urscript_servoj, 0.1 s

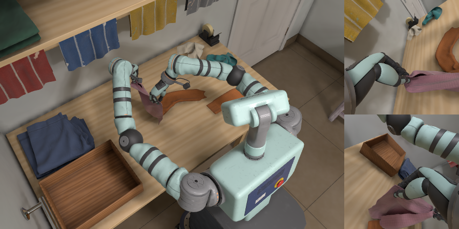R joints 91 27 -45 83 114 -91 16, 514 86 1042, 1 5 -100, 14 99 5, 0, tips 12 31 106, 18 39 105, 3 43 107. L joints 89 33 -30 57 100 -97 13, 681 95 1044, 2 -1 -100, -65 76 -2, 0, tips 13 -30 105, 18 -40 105, 3 -37 105. Torso joints 194. Base. Camera -114 496 2052, 44 -35 -83, -60 -80 2
servoj([1.5970, 0.4706, -0.7852, 1.4465, 1.9868, -1.5871, 0.2771]) # right
rq_move(255) # right
set_thumb([0.012, 0.031, 0.106]) # right
set_index([0.018, 0.039, 0.105]) # right
set_middle([0.003, 0.043, 0.107]) # right
servoj([1.5478, 0.5730, -0.5282, 0.9967, 1.7492, -1.6984, 0.2271]) # left
rq_move(255) # left
set_thumb([0.013, -0.030, 0.105]) # left
set_index([0.018, -0.040, 0.105]) # left
set_middle([0.003, -0.037, 0.105]) # left
set_torso([0.194])
set_base([0.000, 0.000, 0.0000])

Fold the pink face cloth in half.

servoj([1.5834, 0.4106, -0.8016, 1.4134, 1.9145, -1.5352, 0.2662]) # right
set_thumb([0.018, 0.070, 0.084]) # right
set_index([0.014, 0.017, 0.092]) # right
set_middle([0.004, 0.028, 0.098]) # right
servoj([1.4918, 0.6057, -0.5164, 1.0339, 1.7478, -1.6847, 0.2038]) # left
set_thumb([0.018, -0.067, 0.084]) # left
set_index([0.015, -0.017, 0.091]) # left
set_middle([0.005, -0.026, 0.098]) # left
set_base([0.000, 0.000, 0.0002])
